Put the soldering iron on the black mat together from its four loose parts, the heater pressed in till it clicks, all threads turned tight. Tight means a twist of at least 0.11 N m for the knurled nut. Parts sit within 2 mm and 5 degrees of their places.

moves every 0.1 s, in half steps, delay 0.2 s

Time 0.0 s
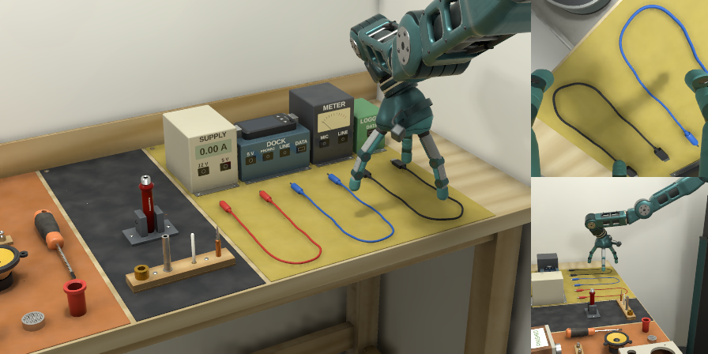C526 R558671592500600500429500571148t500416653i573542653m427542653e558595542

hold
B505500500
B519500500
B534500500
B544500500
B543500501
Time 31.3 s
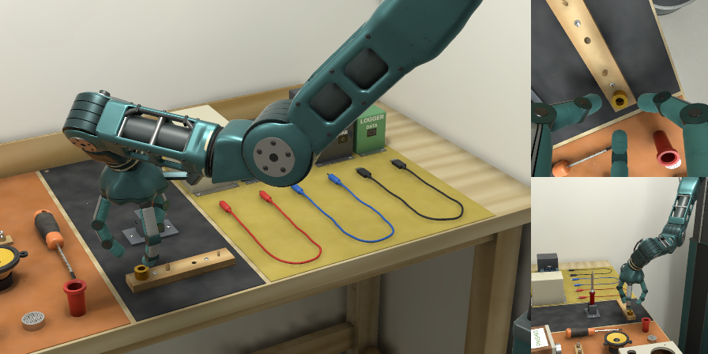C526 R452672538500600500449500414046t500469652i527516652m473515653e506614503

hold
R502508502t500504500i496498500m505497500
R502520502
R502530500t500504500
R500534500t500504500i496498500m505497499
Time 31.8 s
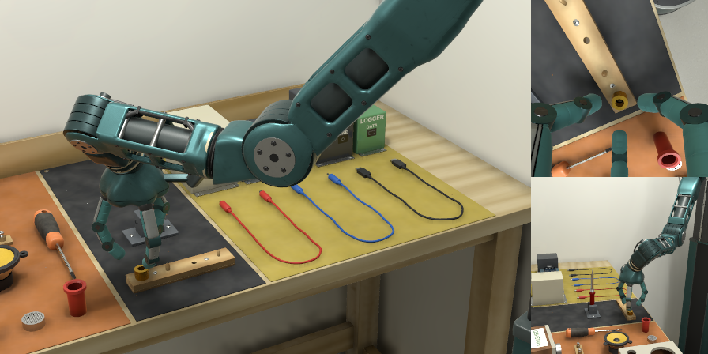C526 R452673538500600500449500414044t500470652i527515652m474515653e506614503

R500528500t500504500i496498500m505497499
R500518500t500504500i496498500m505497500
R500508500t500504500i496498500m504498500
Rt500504500i496498500m504498500
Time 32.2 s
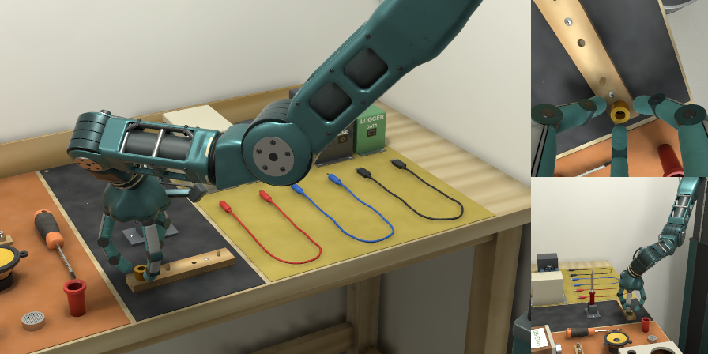C526 R452679538500600500449500414032t500475652i522513652m480511652e506614503

R500500500t500504500i496498500m504498500
Rt500504500i496498500m504498500
Rt500504500i496498500m504498500
Rt500504500i501500500m500500499
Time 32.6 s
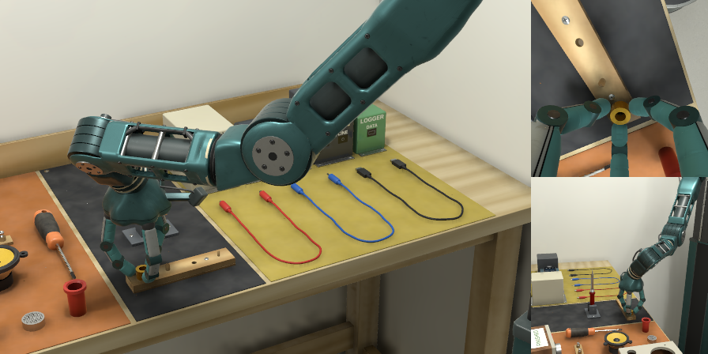C526 R452680538500600500449500414022t500480652i518510652m485509652e506614503

Rt500502499i496498498m504498498
Rt500504498i492496496m508496496
hold
Rt500505498i492496497
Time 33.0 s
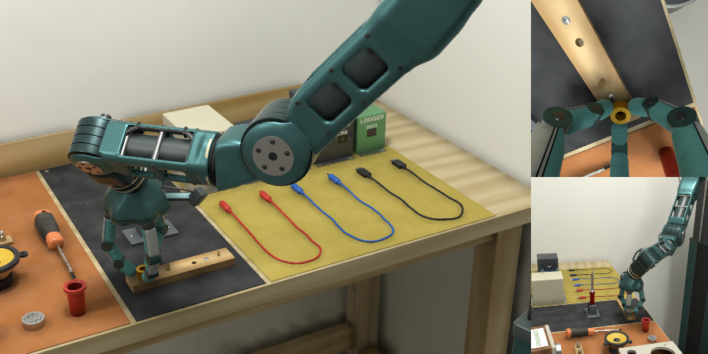C526 R452680538500600500449500414019t500483653i517510653m485508652e506614503

R500498500
R500488500
R500472500
R500446502500496500500
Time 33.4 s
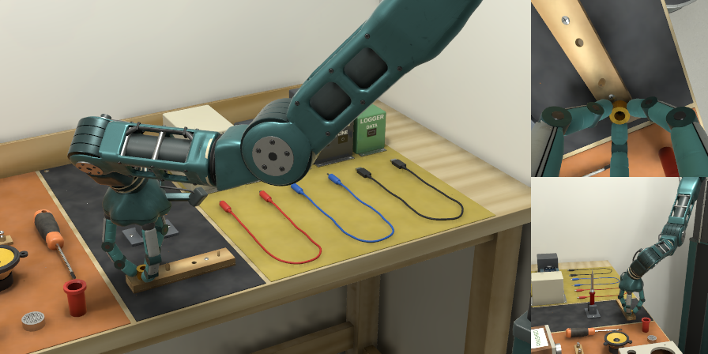C526 R452680538500600500449500414018t500483652i516509652m487508652e506614503

R500424506500488500500
R500410512500476500500
R500404520500468500500
R498404530500462500500
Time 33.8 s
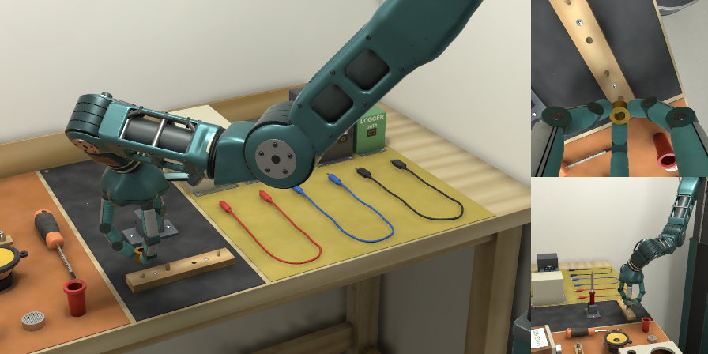C526 R452670539500600500452500412018t500482652i516509652m487508652e507615503

R499408540500462500500
R497416554500462498500
R495422564500462498500
R495434576500462500500
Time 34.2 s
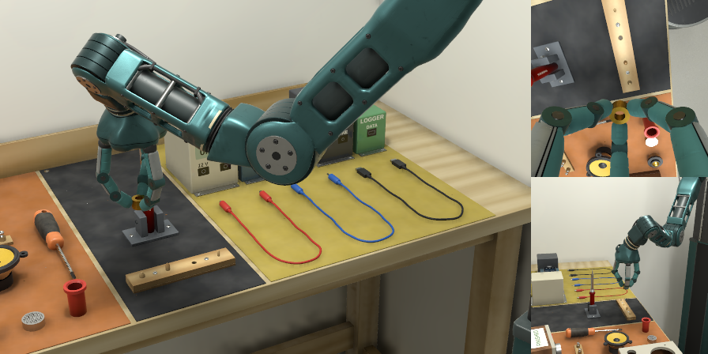C526 R452651544499600500476500403018t500482652i516509652m487508652e507614505

R497446582500462500500
R497462584500466500500
R497476578500470500500
R497488564500476502500
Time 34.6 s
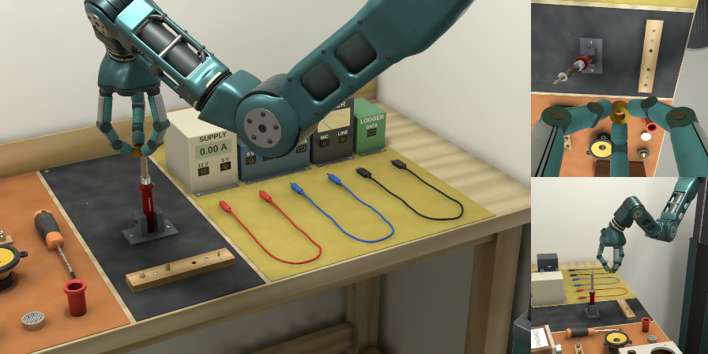C526 R451637559500600500503500400018t500482652i516509652m487508652e504608514

R497496550502480502500
R498504532
R498506520
R498504508500500500500
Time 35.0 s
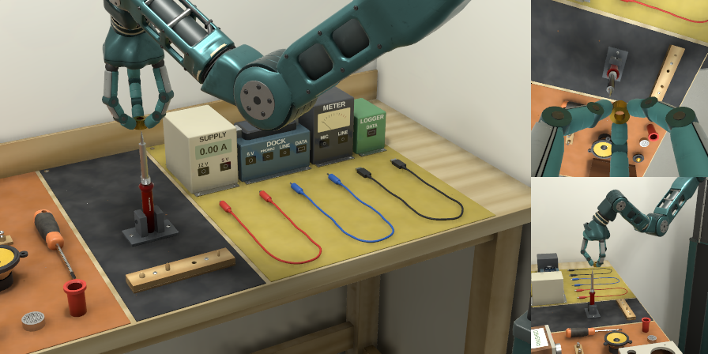C526 R450633573500600500521500402018t500482652i516509652m487508652e504603523

hold
hold
R500502500
R500504500
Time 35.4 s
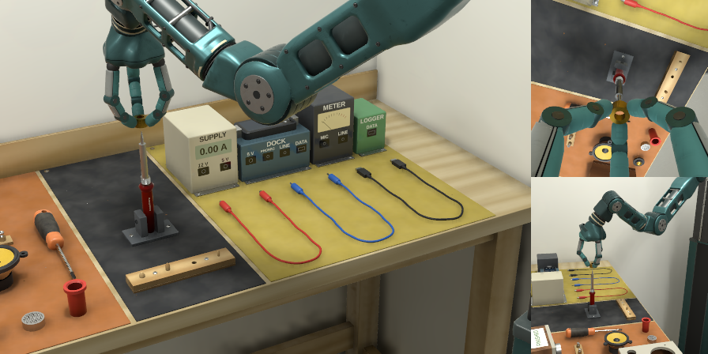C526 R450634576500600500523500403018t500482652i516509652m487508652e504603524

R500508500
R500510500t500506497m506496498
R500512500
R500510500
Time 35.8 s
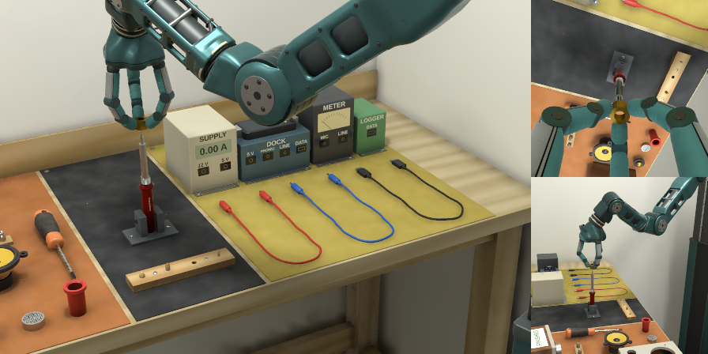C526 R450635576500600500523500403018t500483652i516509652m487508652e504603524

R500510500
R500510500
R500512500
R500512500
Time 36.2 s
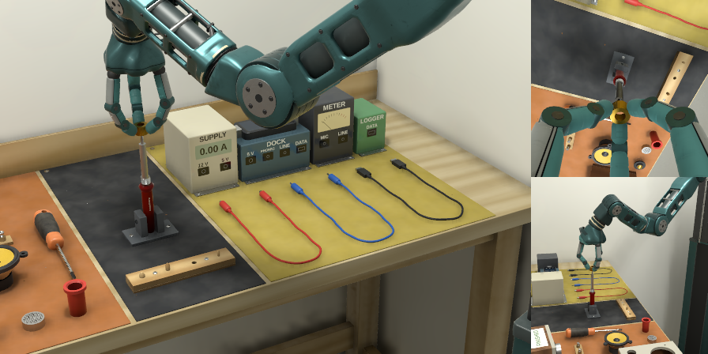C526 R450638576500600500523500403017t500483652i516509652m486508653e505604523

R500510500
R500510500
R500510500
R500510500t500505498m507496496
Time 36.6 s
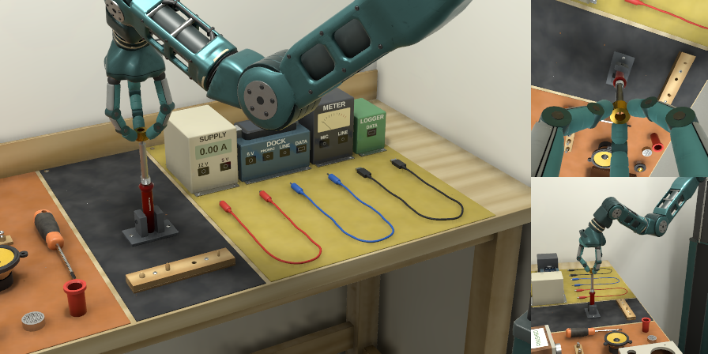C526 R450640576500600500523500403017t500483652i516509652m486508653e505604523

R500510500
R500512500
R500512500
R500510500
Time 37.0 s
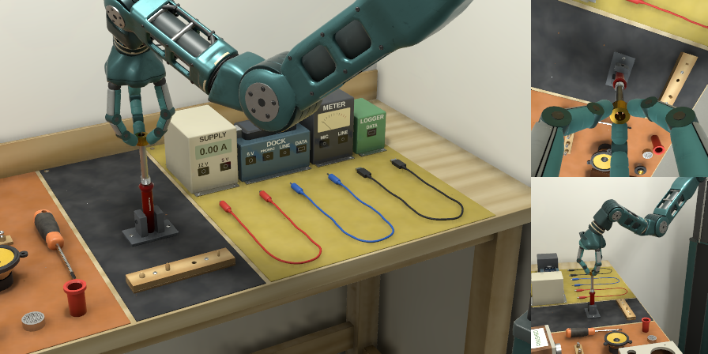C526 R450642576500600500523500403017t500483652i516509652m487508653e505605523

R500510500
R500510500
R500510500
R500510500
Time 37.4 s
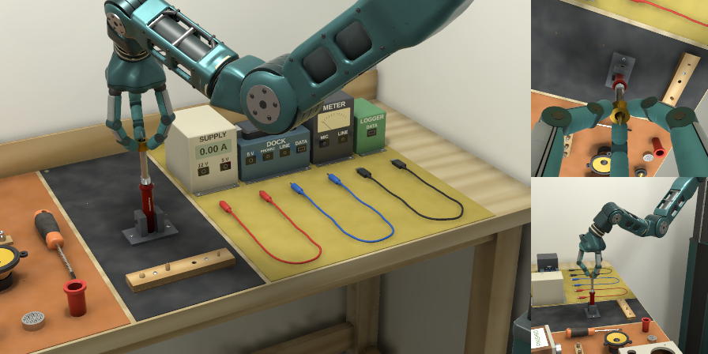C526 R450644576500600500523500403017t500483652i516509652m487508653e506605523

R500510500
hold
hold
hold
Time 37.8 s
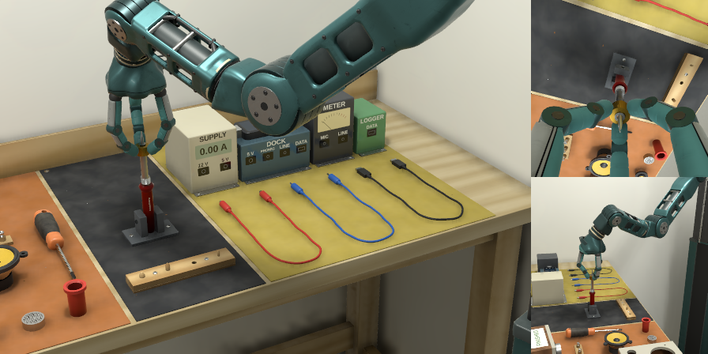C526 R450646576500600500523500403017t500483652i516509652m487508653e506606522

R500506500
R500516500
R502528500
R502536500
R502540500
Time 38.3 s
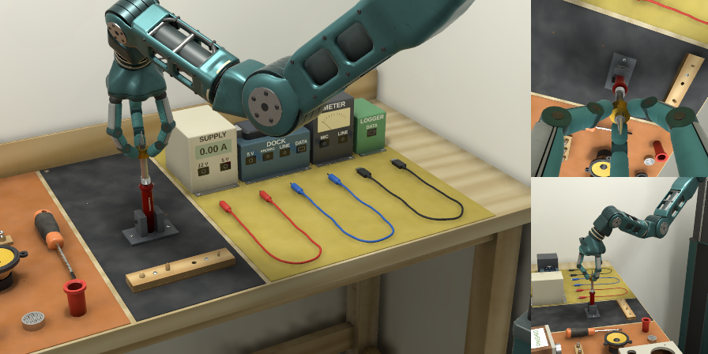C526 R450648576500600500523500403017t500483652i516509652m487508653e506606522

R500534500
R500528500
R500522500
R500516500
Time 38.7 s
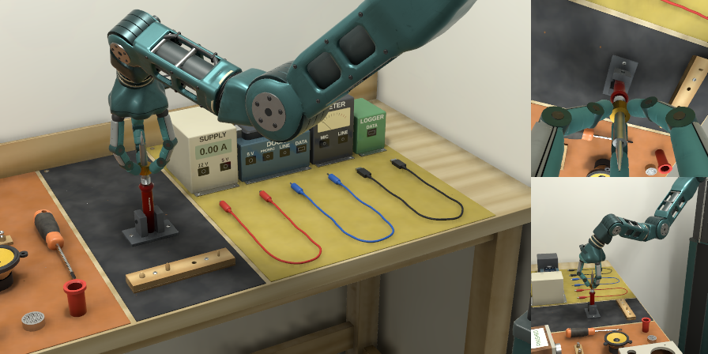C526 R450656576500600500523500403017t500483652i516509652m487508653e508608521

R500510500
hold
hold
R518508496t500503499i496498499m503498499
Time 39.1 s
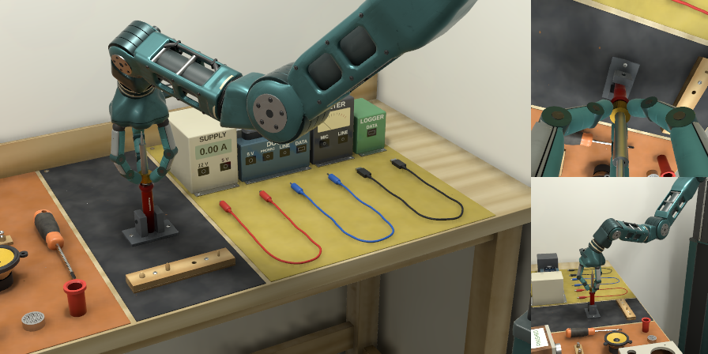C526 R450659576500600500523500403017t500483652i516509652m487508652e508608521

R534510496t500501500i500500501m501500500
R538512507t500499500i502501501m500500499
R528508522t500500499i504502501m501499499
R504498532t500498499i504502500m503499498
